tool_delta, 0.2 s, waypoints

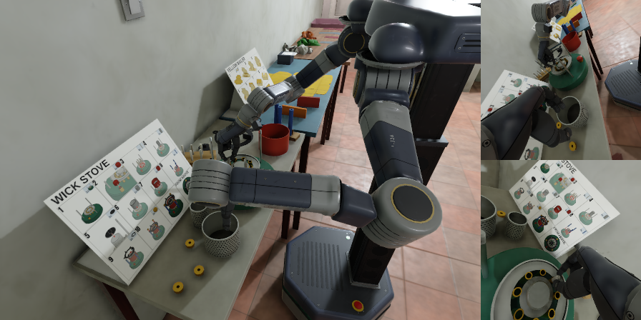R -66 573 795, -3 100 -2, -99 -3 -12, 2, tips 15 36 124, 16 60 125, 7 45 63, -10 42 56, -22 41 51. L -54 497 446, 0 100 0, 6 0 -100, 39, tips 15 -20 124, 23 -73 126, 6 -74 126, -10 -40 65, -21 -39 60. Base. Camera 700, -3 59 80, 100 4 0

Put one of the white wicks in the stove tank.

R500501471500500497508t500494500i499503500m500498503r500498502l500499503 L500500500500500500501t500500500i500500500m500500500r500500500l500500500 B500500500
